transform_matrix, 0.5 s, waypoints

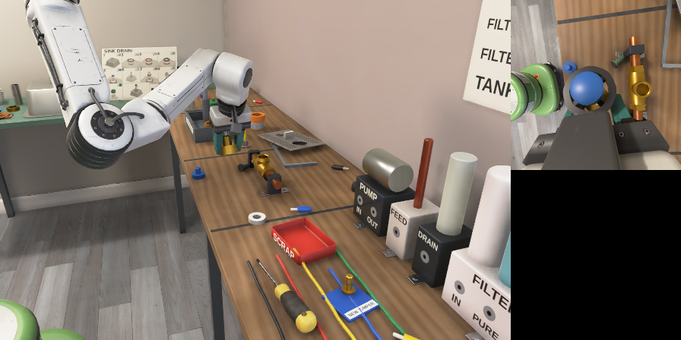R 683 3 110, 0 37 -93, 100 2 1, 45. Camera 408 -967 497, 31 86 -41, 94 -35 -1
matrix: -0.023 1.000 0.000 0.683 0.930 0.022 0.367 0.003 0.367 0.008 -0.930 0.110; gripper: 0.045

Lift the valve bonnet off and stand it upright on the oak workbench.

matrix: 0.393 0.879 0.272 0.677 0.727 -0.478 0.494 -0.024 0.564 0.004 -0.826 0.095; gripper: 0.035
